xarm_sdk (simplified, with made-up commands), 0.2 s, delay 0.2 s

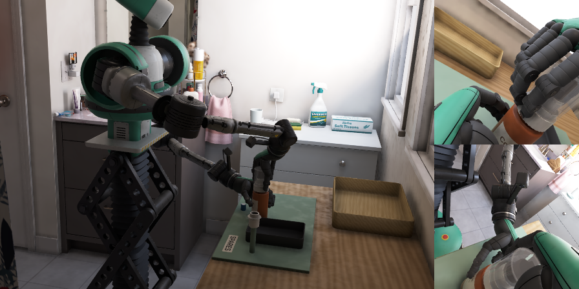R 443 -45 980, 0 0 -100, -56 83 0, 40, tips 15 20 124, 21 76 125, 4 73 125, -12 67 122, -27 68 110. L 441 -39 913, 40 -86 -33, -91 -42 -1, 45, tips 16 -15 124, 24 -74 125, 7 -75 125, -10 -43 56, -22 -42 51. Base. Camera 657 -1541 1529, -23 94 -27, 97 25 4
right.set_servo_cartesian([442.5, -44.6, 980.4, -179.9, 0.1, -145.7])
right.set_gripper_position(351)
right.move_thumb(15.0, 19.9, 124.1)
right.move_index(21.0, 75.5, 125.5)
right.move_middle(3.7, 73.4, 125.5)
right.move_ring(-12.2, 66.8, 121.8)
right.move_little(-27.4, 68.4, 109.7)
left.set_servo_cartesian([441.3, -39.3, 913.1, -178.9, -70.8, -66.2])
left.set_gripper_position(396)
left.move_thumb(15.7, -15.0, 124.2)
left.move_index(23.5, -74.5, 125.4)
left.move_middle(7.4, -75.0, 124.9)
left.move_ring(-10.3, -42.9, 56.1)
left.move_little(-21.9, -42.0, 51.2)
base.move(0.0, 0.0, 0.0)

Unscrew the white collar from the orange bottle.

right.set_servo_cartesian([441.7, -44.5, 981.3, -179.9, -0.1, -90.3])
right.set_gripper_position(222)
right.move_thumb(18.3, 53.2, 112.6)
right.move_index(20.2, 53.4, 119.6)
right.move_middle(4.6, 60.2, 121.4)
right.move_ring(-12.2, 66.7, 121.8)
right.move_little(-27.3, 68.3, 109.6)
left.set_servo_cartesian([441.4, -38.6, 912.6, -179.4, -70.8, -65.8])
left.set_gripper_position(259)
left.move_thumb(19.2, -59.2, 109.2)
left.move_index(20.9, -51.6, 119.1)
left.move_middle(6.2, -55.0, 118.7)
left.move_ring(-10.7, -42.5, 55.6)
left.move_little(-21.2, -41.3, 52.0)
